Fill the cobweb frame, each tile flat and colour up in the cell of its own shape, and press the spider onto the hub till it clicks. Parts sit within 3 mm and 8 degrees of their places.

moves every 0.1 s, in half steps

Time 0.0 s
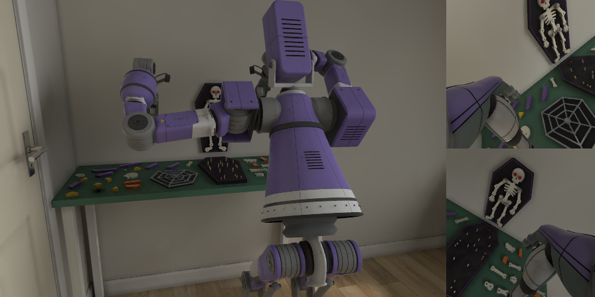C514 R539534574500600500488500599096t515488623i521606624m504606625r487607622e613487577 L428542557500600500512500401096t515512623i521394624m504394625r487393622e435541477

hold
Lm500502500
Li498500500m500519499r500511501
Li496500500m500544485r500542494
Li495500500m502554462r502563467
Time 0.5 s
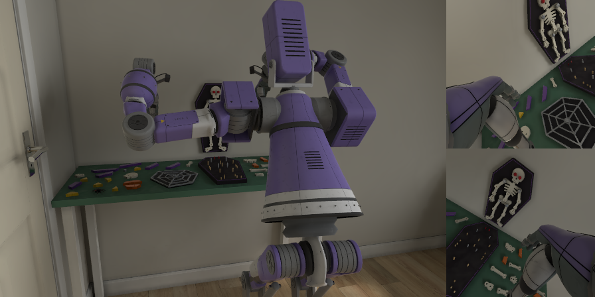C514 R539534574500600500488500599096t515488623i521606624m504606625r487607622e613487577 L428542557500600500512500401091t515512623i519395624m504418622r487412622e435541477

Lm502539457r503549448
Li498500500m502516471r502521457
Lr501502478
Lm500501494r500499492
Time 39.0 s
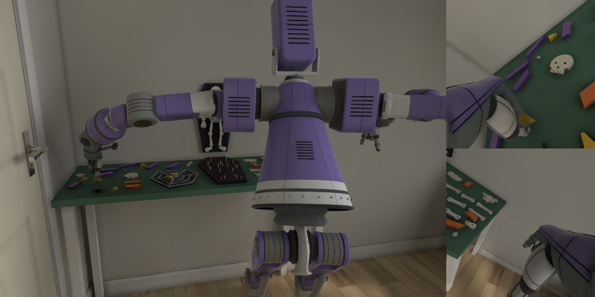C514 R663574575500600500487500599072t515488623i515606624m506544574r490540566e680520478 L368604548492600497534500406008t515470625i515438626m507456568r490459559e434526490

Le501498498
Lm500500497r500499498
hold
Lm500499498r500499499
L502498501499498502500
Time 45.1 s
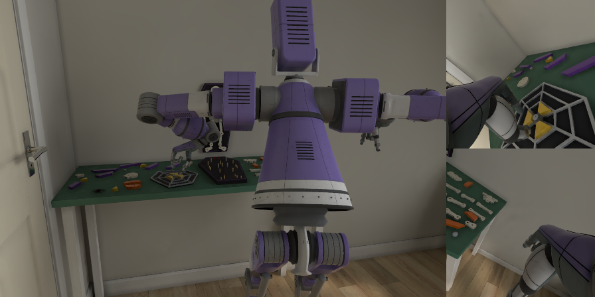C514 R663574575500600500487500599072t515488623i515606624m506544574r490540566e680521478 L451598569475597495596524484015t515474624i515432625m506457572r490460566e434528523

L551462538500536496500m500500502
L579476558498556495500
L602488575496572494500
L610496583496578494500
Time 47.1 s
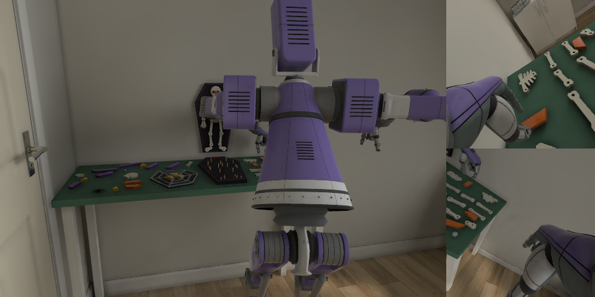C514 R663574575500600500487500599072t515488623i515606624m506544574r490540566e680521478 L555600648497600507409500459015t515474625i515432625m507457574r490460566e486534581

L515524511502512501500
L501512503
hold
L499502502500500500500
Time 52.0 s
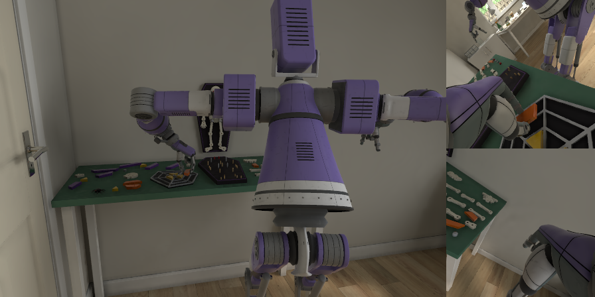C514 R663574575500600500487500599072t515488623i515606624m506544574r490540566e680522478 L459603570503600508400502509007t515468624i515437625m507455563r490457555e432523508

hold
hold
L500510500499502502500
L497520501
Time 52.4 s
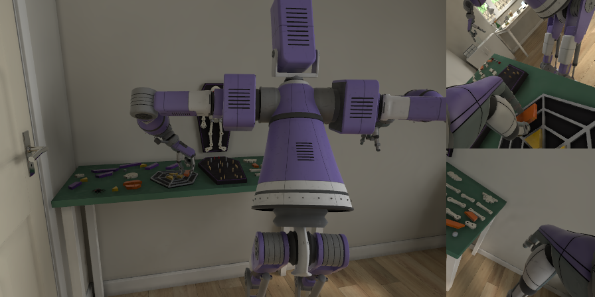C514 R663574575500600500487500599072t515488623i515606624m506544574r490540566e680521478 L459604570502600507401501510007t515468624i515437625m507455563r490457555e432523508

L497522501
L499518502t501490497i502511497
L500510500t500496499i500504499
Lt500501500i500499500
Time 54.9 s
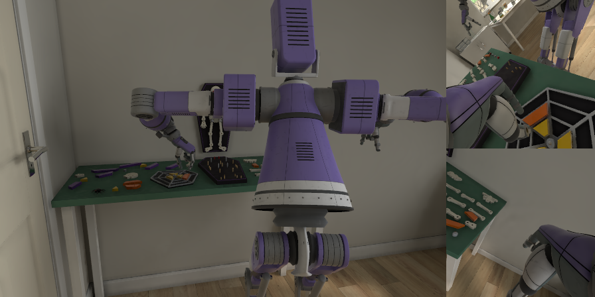C514 R663574575500600500487500599072t515488623i515606624m506544574r490540566e680522478 L457600575493599509401492510013t515472624i515434626m506456574r490459566e432523510

L566462505498512499500m500500501
L601474510498520499500
L626488513496524498500
L637496513496526498500e509514581
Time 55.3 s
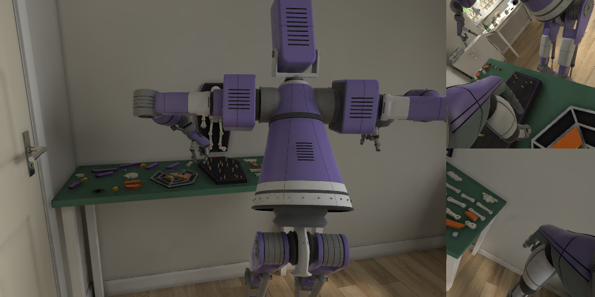C514 R663574575500600500487500599072t515488623i515606624m506544574r490540566e680521478 L473593576494599508403492521013t515473624i515433626m506456574r490459566e433524517

L641500513496526498500e518512596
L643500514499528497500e530512608
L643502514497528497500e545516619
L640500515496526498500
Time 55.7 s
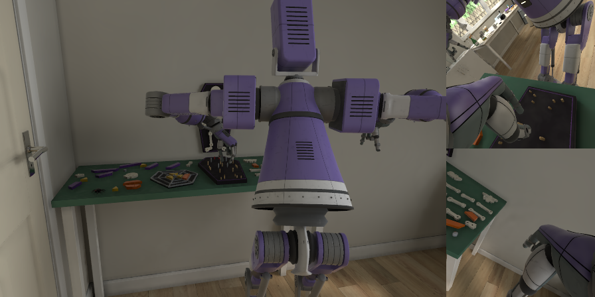C514 R663574575500600500487500599072t515488623i515606624m506544574r490540566e680521478 L503593580497600507409494541013t515473624i515433626m506456574r490459566e439527540

L643498514498526499500
L646500513499528497500e591514620
L641500513497526497500
L643500514496526498500
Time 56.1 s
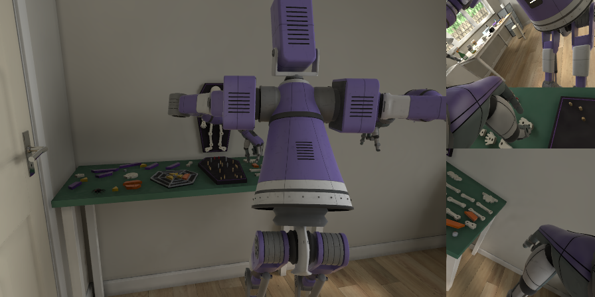C514 R663574575500600500487500599072t515488623i515606624m506544574r490540566e680521478 L538593583499600505420496560013t515473624i515433626m506456574r490459566e457530565

L643500514498528499500e631516590
L643500514498528499500e639508576
L641498513498526499500e645510559
L646500513498526499500e657514542
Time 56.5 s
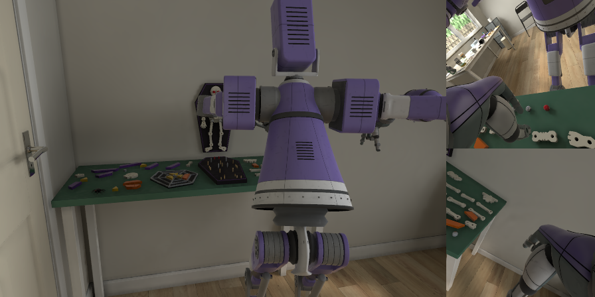C514 R663574575500600500487500599072t515488623i515606624m506544574r490540566e680521478 L568593587499600502433497575013t515473624i515433626m506456574r490459566e487533582

L646506513498528499500e667516525
L640514515498528499500e667516505
L627528511498524499500e662520487
L601538509499518497500e635522473
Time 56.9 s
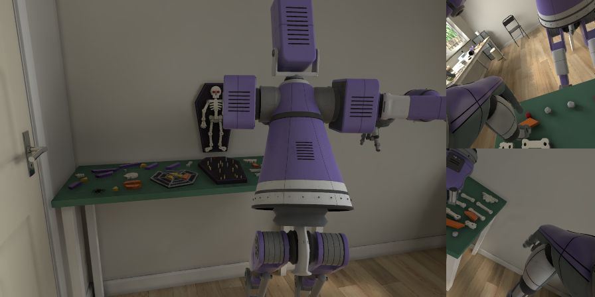C514 R663574575500600500487500599072t515488623i515606624m506544574r490540566e680521478 L597596589499600500449500586013t515473624i515433626m506456574r490459566e523537584

L561538506501512498500
L527532503
L507516503503502499500
hold
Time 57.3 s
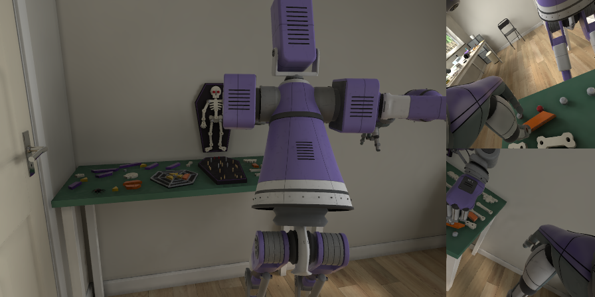C514 R663574575500600500486500599072t515488623i515606624m506544574r490540566e680521478 L606602590500600500454500589013t515473624i515433626m506456574r490459566e536540580

hold
hold
hold
L490508498
L482516492
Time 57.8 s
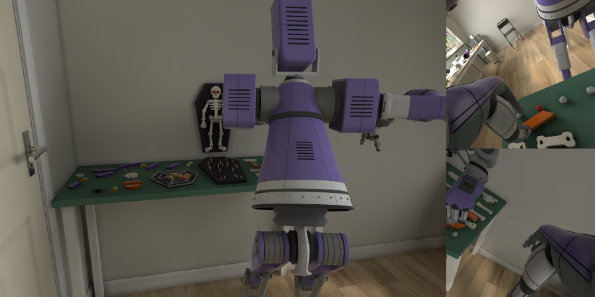C514 R663574575500600500487500599072t515488623i515606624m506544574r490540566e680521478 L605603590500600500454500589013t515473624i515433626m506456574r490459566e534541580

L482524492500498500500e476528500
L486528496
L493528497
L498522499t500497500i500505500
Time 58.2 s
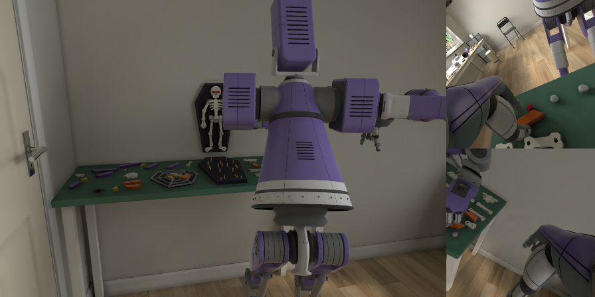C514 R663574575500600500487500599072t515488623i515606624m506544574r490540566e680521478 L602608589500600500453500589013t515473624i515433626m506456574r490459566e531545580

L500514500t500495500i501507500
L500506500i501507500
Lt500496500i501507500
Lt500497499i501506498
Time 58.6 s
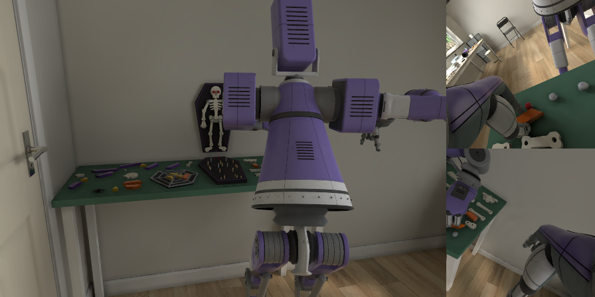C514 R663574575500600500487500599072t515488623i515606624m506544574r490540566e680521478 L602610589500600500454500589008t515470625i516438627m506456574r490459566e531546580

Lt500491497i501510496m500500497r500500498
Lt501486495i502515494r500500497
L500494500t501485495m500500497r500500497
L500482500m500500497r500500497
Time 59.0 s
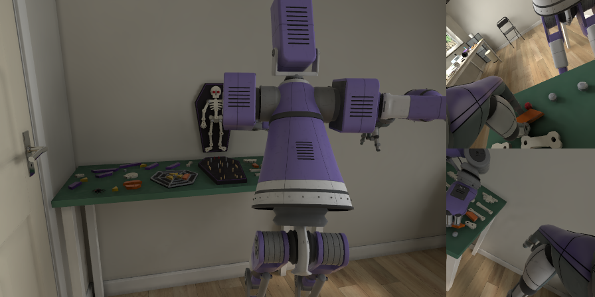C514 R663574575500600500487500599072t515488623i515606624m506544574r490540566e680521478 L602610589500600500453500589006t515469624i516440625m506456572r490459563e531546580

L500470500m500500497r500500497
L500464500m500500497r500500497
L500474500m500500497r500500497
hold
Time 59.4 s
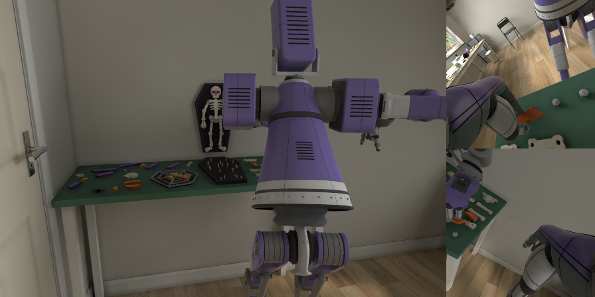C514 R663574575500600500487500599072t515488623i515606624m506544574r490540566e680521478 L602604589500600501453499588006t515469624i516440625m506456568r490459560e530544581

Lm500500497r500499498
hold
L498496499m500500497r500499498
L487470499500496500500
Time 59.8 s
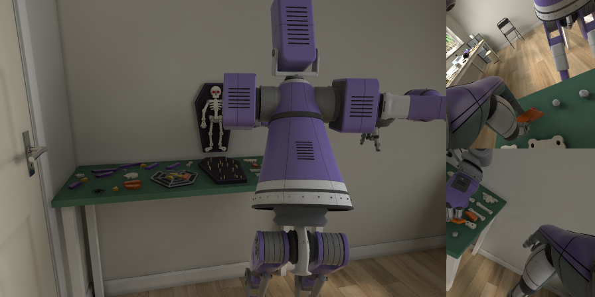C514 R663574575500600500487500599072t515488623i515606624m506544574r490540566e680521478 L602604589500600500453500589006t515469624i516440625m507456565r490458557e529543581

L471446496500490500500e447470520
L433448492500478500500t502486496m500499499r500499499e397470524
L397466484498468499500e356486514
L370484481498460499500e329494495
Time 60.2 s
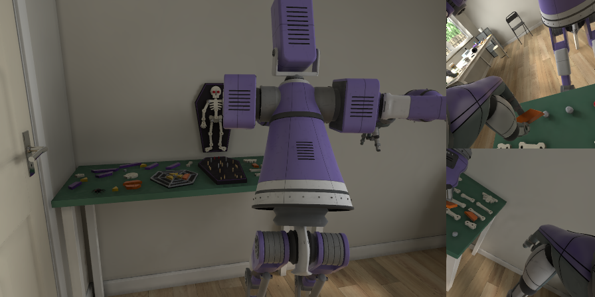C514 R663574575500600500487500599072t515488623i515606624m506544574r490540566e680521478 L589594587500600501441499581006t515469624i516440625m507455563r490457555e509539585

L359494478498454499500e321492474
L357500477497454501500e326490452
L355500476496454500500e334490429
L359500476496454498500e345486410
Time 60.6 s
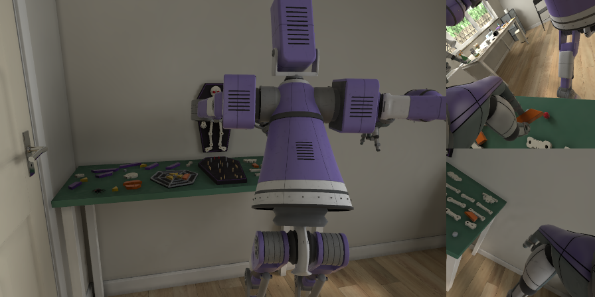C514 R663574575500600500487500599072t515488623i515606624m506544574r490540566e680521478 L559593582500600500417500556007t516469624i516440625m507455563r490457555e472536575

L359500478498454499500e358482392
L355502476499454502500e369480373
L352500477499454502500e386472359
L354502478497454501500e407468351
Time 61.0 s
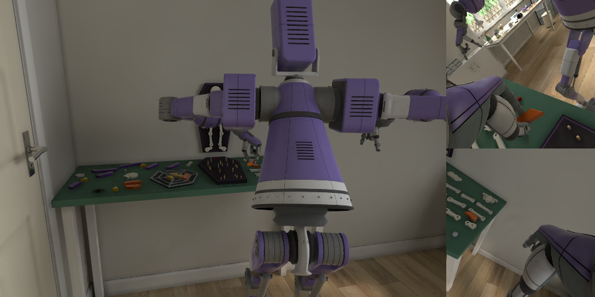C514 R663574575500600500486500599072t515488623i515606624m506544574r490540566e680521478 L532593577501600500404501529007t516469624i516440625m507455563r490457555e444532548

L358500480498454499500
L357500477498454499500
L357500477499454502500
L356500479499454502500
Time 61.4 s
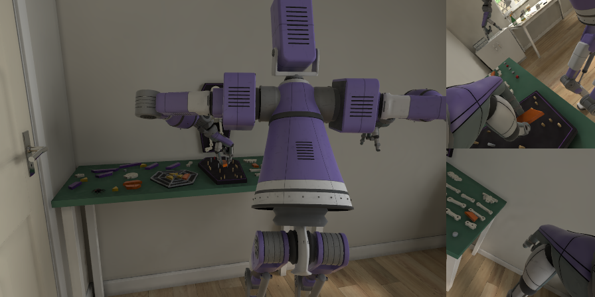C514 R663574575500600500487500599072t515488623i515606624m506544574r490540566e680521478 L498593571502600500400502491007t516469624i516440625m507455563r490457555e433524516

L352500477499454502500e500464379
L356500479500454500500e509478397
L359502478500454500500
L357508477500454500500
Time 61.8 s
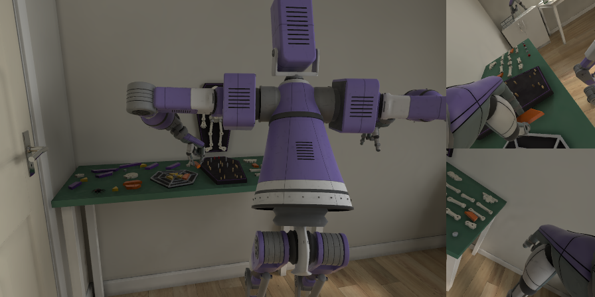C514 R663574575500600500487500599072t515488623i515606624m506544574r490540566e680521478 L467593566502600500409502458007t516469624i516440625m507455563r490457555e434517492

L362516479499456502500
L377530482499460502500
L399542485500468500500
L436540491500480500500
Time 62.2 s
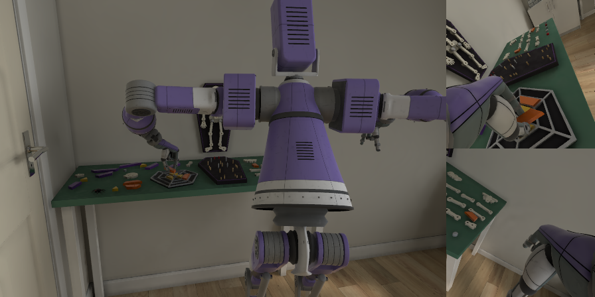C514 R663574575500600500487500599072t515488623i515606624m506544574r490540566e680521478 L443598562502600501424502435007t516469624i516440625m507455563r490457555e436517486

L471532496499492502500
L492518499
hold
L502500501
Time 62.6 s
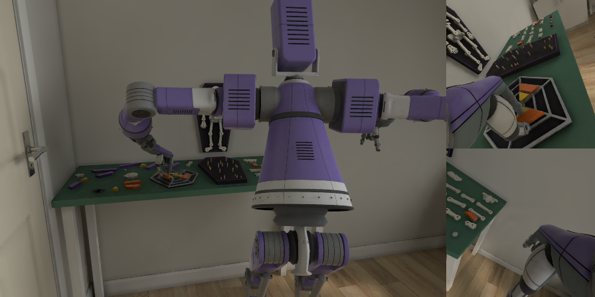C514 R663574575500600500487500599072t515488623i515606624m506544574r490540566e680521478 L437603561502600501428502431007t516469624i516440625m507455563r490457555e435518487

hold
L500502500500498500500
L500508500
L500516500503498499500
L500520500
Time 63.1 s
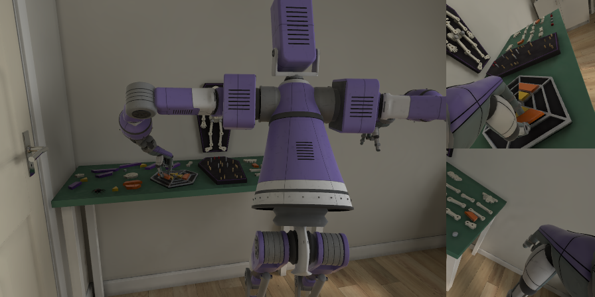C514 R663574575500600500487500599072t515488623i515606624m506544574r490540566e680521478 L437604561502600501429502430007t516469624i516440625m507455563r490457555e435519487

L500518500t501489497i502511497
L500510500t500496499i500504499
Lt500501500i500499500
Lt500501500
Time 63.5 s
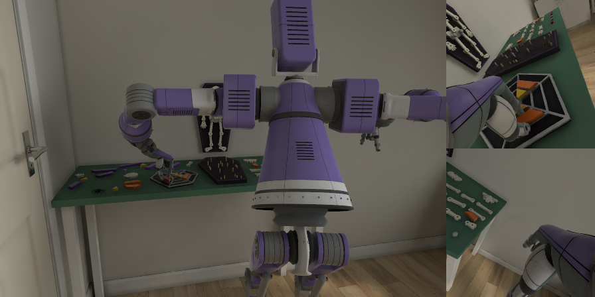C514 R663574575500600500487500599072t515488623i515606624m506544574r490540566e680521478 L437607561502600502429503430008t515470624i515439626m507455563r490457555e435520488

Lt500502500i500498500
hold
hold
L498494499505500494500
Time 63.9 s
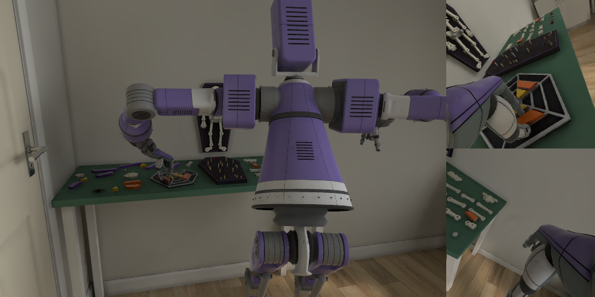C514 R663574575500600500487500599072t515488623i515606624m506544574r490540566e680521478 L437607561502600502429503430011t515472624i516439626m507455563r490457555e435520488

L497490501512500488500i499498500
L501492507t500499500i499497500m500500502r500501502
L508498512503500497500i500498500m500499504r500501505
L509500513t500499500m500501505r500502507
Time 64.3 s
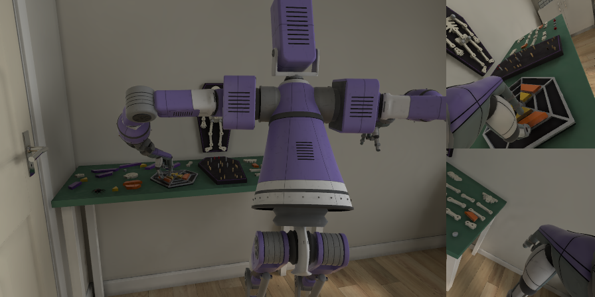C514 R663574575500600500487500599072t515488623i515606624m506544574r490540566e680521478 L437606563508599508429511430012t515471624i515435626m507454565r490458558e435521487

L507498510m500503505r500502506
L502492505m500502505r500501504
L498484505m499500505r500500503
L491478511
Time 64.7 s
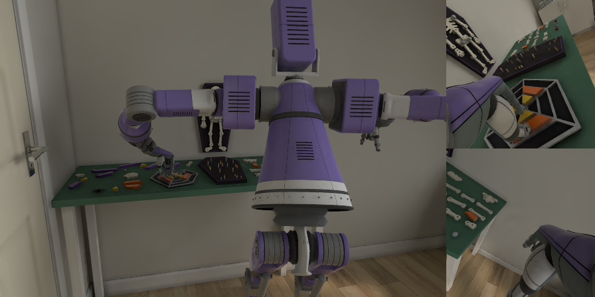C514 R663574575500600500487500599072t515488623i515606624m506544574r490540566e680521478 L438605564508599508429511430010t515471624i515435626m507457571r490460564e435521487

L484476517m500500502r500500502
L487484514m500500501
Lm500500501
hold
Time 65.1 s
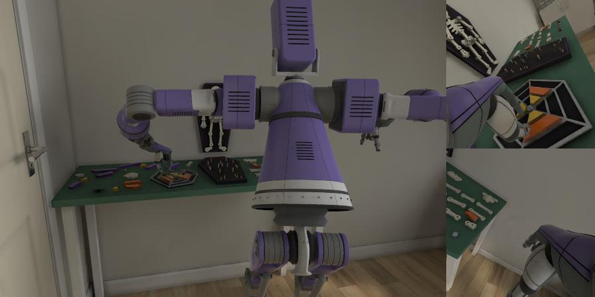C514 R663574575500600500487500599072t515488623i515606624m506544574r490540566e680521478 L436601567508599507429511430010t515471624i515435626m506457574r490460566e435521489

hold
L493496506500494500500t500504500i500497500
L483494519500484500500
L463494543497466501500
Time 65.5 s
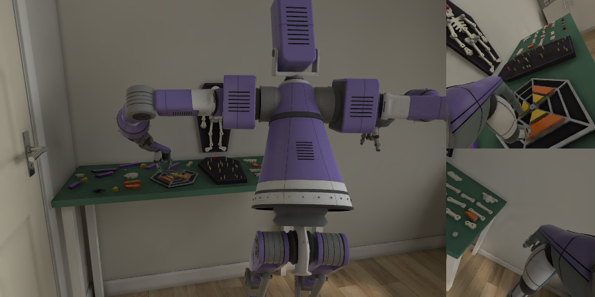C514 R663574575500600500487500599072t515488623i515606624m506544574r490540566e680521478 L435600568507599508432511428013t515473624i516434626m506456574r490460566e435521489

L446496566497448503500
L432498581495436502500
L425500589495428502500
L420500595494424504500
